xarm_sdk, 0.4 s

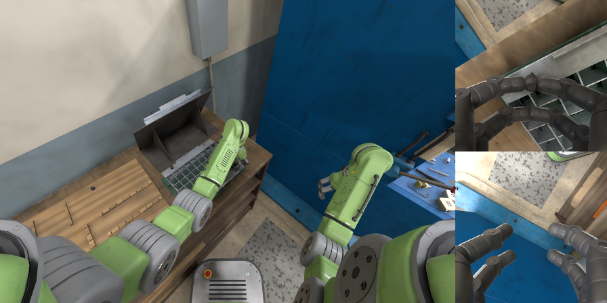R 384 -410 107, 0 0 -100, 22 97 0, 40, tips 18 -28 146, 18 28 147, -18 28 147, -18 -28 147. L 541 -30 61, 1 -2 -100, -26 97 -2, 9, tips 18 12 130, 18 -13 130, -18 -5 130, -18 5 130. Base. Head 0 53. Camera 98 8 778, 60 0 -80, 0 -100 0
right.set_servo_cartesian([384.5, -409.7, 107.2, -179.9, -0.3, 167.1])
right.set_gripper_position(270)
right.move_thumb(18.4, -28.1, 146.4)
right.move_index(18.4, 27.9, 146.8)
right.move_middle(-18.4, 27.9, 146.8)
right.move_ring(-18.4, -27.9, 146.8)
left.set_servo_cartesian([541.4, -30.1, 61.1, -178.8, 0.1, -164.9])
left.set_gripper_position(61)
left.move_thumb(18.2, 12.4, 130.2)
left.move_index(18.4, -12.7, 130.4)
left.move_middle(-18.4, -4.9, 130.2)
left.move_ring(-18.4, 4.8, 129.9)
base.move(0.0, 0.0, 0.0)
head.move(0.0, 53.5)

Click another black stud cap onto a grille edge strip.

right.set_servo_cartesian([384.4, -409.7, 107.3, -179.9, -0.2, 167.1])
right.set_gripper_position(271)
right.move_thumb(18.4, -28.3, 146.4)
right.move_index(18.4, 28.2, 146.8)
right.move_middle(-18.4, 28.2, 146.8)
right.move_ring(-18.4, -28.3, 146.8)
left.set_servo_cartesian([541.4, -29.8, 51.0, -178.8, 0.1, -164.9])
left.set_gripper_position(0)
left.move_thumb(18.1, -5.2, 117.7)
left.move_index(16.4, 15.1, 109.2)
left.move_middle(-18.4, 22.1, 107.2)
left.move_ring(-18.4, -22.0, 107.9)
